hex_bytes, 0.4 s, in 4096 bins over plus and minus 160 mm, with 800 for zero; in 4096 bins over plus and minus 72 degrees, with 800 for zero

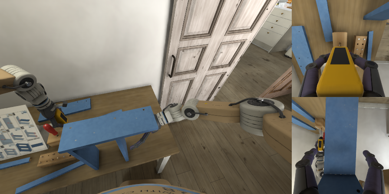R -73 524 243, -90 34 -25, 27 0 -96, 124, tips 0 -71 146, 0 70 147. L -454 569 326, 1 100 -1, 32 -1 -95, 34, tips 0 25 145, 0 -26 146. Base. Camera 767, 0 75 66, 100 0 0

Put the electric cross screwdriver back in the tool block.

8008008008008008000328008008008008008007FC7F7855800800800D79800800800800800800800800800
